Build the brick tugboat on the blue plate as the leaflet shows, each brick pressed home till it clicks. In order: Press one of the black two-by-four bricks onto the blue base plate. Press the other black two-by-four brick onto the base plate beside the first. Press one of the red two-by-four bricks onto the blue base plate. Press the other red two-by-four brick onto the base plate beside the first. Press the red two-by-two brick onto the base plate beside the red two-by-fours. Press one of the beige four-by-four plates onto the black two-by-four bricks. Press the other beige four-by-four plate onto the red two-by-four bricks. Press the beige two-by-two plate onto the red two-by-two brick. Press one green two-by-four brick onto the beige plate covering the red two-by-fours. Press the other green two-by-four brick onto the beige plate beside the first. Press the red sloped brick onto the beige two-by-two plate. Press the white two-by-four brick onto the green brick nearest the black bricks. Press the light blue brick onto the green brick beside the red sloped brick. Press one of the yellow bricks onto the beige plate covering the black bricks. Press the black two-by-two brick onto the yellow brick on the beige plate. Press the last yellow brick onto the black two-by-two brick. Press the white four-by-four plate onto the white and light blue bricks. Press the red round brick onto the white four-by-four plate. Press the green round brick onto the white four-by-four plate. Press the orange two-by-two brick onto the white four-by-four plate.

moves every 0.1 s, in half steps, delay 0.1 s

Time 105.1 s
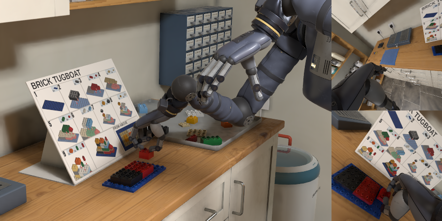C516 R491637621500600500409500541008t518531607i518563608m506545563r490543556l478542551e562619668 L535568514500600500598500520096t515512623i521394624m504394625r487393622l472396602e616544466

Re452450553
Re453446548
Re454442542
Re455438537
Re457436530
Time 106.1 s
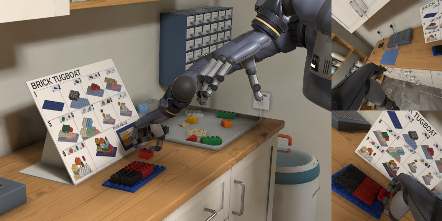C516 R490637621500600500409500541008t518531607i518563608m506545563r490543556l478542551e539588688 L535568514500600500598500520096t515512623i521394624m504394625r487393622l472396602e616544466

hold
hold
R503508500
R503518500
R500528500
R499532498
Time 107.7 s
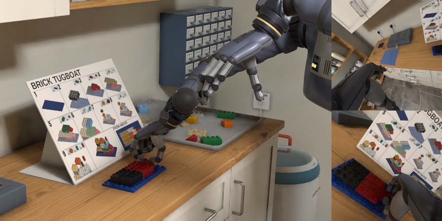C516 R491645621499600499409499541008t518531605i518563607m506545563r490543556l478542551e540590688 L536568514500600500598500520096t515512623i521394624m504394625r487393622l472396602e616544466

R501534504t500499501
R500534503i500501502m500499511r500497510l501497509
Rt500502501i500499501m500499510l501497508
Rt500504500i500496500m500499506r500499505l500499505
Rt501507499i501494499m500500497r500501498l500501498
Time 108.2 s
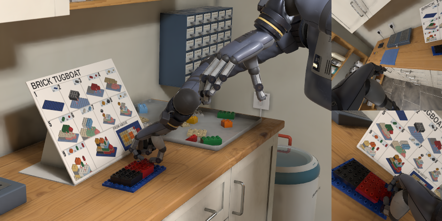C516 R491646621498600499409499541008t518532604i518564605m507543572r490540564l479539558e540591688 L536568514500600500598500520096t515512623i521394624m504394625r487393622l472396602e616544466

Ri501494500m500500497r500500497l501500497
Rt500505500i500495500r500500499l501500499
R498526504t500502500i500498500m500500502r500500501l500500501
R498520504t500499500i500501500m500500503r500500502
R497514502t500497501i500502500m500500502l500500502
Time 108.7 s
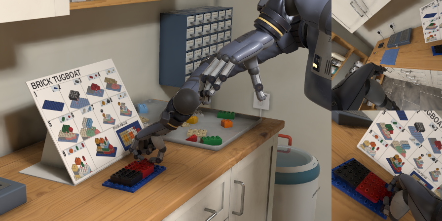C516 R491646621498600499409499541007t518532604i518565605m507543570r490540562l479540556e540591688 L536568514500600500598500520096t515512623i521394624m504394625r487393622l472396602e616544466

R497506502l500500501
R498492501t500498501
R498478501
R500478500t500497500i500501501m500500501r500500501l500500501
Rt499497501i499501502m500500502r500500502
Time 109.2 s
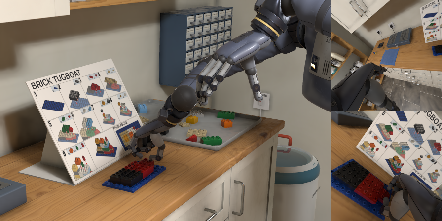C516 R490643621500600499409500541011t518529604i518566605m507543571r490540563l479540557e539590688 L535568514500600500598500520096t515512623i521394624m504394625r487393622l472396602e616544466

Rt499497502i499501502
Ri499501502m500500502l500500501
R500498503t499495501i499505501r500500501
R508482519500498500500t498491502i498512502
R518466539500496500500t499491502
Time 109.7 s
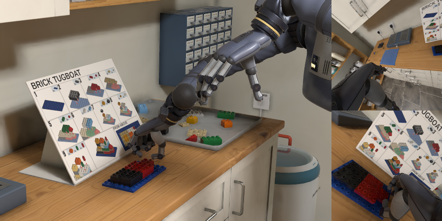C516 R491641623500600500409500540021t516522606i517572608m507543574r490540566l478540559e540589690 L535568514500600500598500520096t515512623i521394624m504394625r487393622l472396602e616544466

R532472566500494500500t499492502e524472569
R543488585500492500500e540468589
R546498597500492500500e555466596
R546500597500492500500
R546498597502492499500
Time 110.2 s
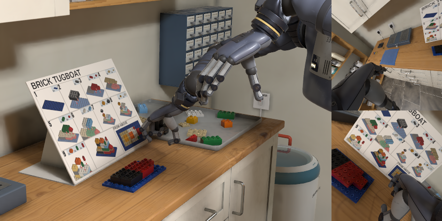C516 R501637643499600500406500535032t515514608i515580609m507543574r490540566l478540559e548582708 L535568514500600500598500520096t515512623i521394624m504394625r487393622l472396602e616544466

R547498594502490499500
R547500594499490498500
R546500597499492498500
R546498597500492500500
R546498597500492500500
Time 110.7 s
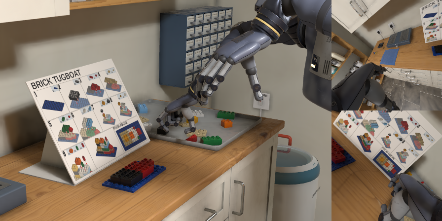C516 R514637669500600500404500527032t515514608i515580609m507543574r490540566l478540559e570567730 L535568514500600500598500520096t515512623i521394624m504394625r487393622l472396602e616544466

R546500597500492500500
R545500595500492500500
R544500594500492500500
R543502589500492500500e568424506
R535510574500494500500e550450502
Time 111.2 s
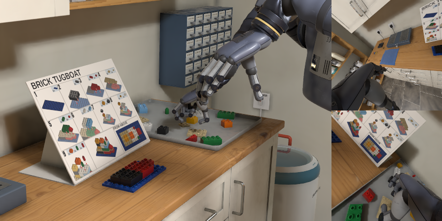C516 R526637695500600500402500519032t515514608i515580609m507543574r490540566l478540559e592543739 L535568514500600500598500520096t515512623i521394624m504394625r487393622l472396602e616544466

R524516552500496500500
R512512528
hold
hold
hold
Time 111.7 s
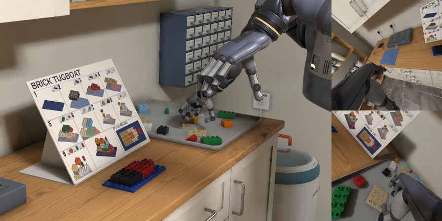C516 R531639704500600500401500517032t515514608i515580609m507543574r490540566l478540559e599536739 L535568514500600500598500520096t515512623i521394624m504394625r487393622l472396602e616544466

R503520493500498500500
R502540489
R500544493502498499500
R500534497
R502520499500500500500
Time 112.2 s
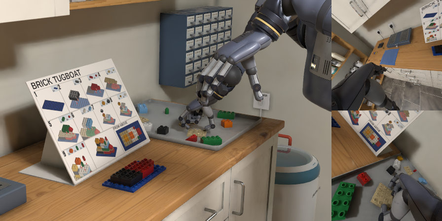C516 R531647703500600501401500515032t515514608i515580609m507543574r490540566l478540559e595541739 L535568514500600500598500520096t515512623i521394624m504394625r487393622l472396602e616544466

hold
hold
hold
Rt501504498i501496498
Rt501505498i501495498
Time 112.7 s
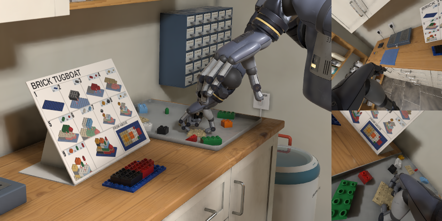C516 R531648702500600500401500515032t515515608i516579609m507543574r490540566l478540559e594542739 L535568514500600500598500520096t515512623i521394624m504394625r487393622l472396602e616544466

Ri501495499
Rt500501500i500498500
Rt500505500i501494499m500500498r500500498l501500499
Rt500509499i501489497m500500497r500500497l501500497
Rt501511498i502488496m500500497
Rm500500497r500500497
